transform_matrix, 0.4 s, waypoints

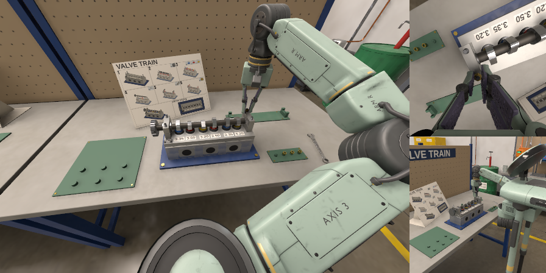R 657 -224 177, 0 0 -100, 39 92 0, 12. Base. Head -7 45. Camera 237 -10 460, 70 -9 -70, -12 -99 0
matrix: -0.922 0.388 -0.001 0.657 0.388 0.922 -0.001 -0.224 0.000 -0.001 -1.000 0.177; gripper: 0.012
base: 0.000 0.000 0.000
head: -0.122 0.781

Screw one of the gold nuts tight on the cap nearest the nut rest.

matrix: -0.197 0.980 0.000 0.658 0.980 0.197 0.000 -0.224 0.000 0.001 -1.000 0.177; gripper: 0.009
head: -0.121 0.781
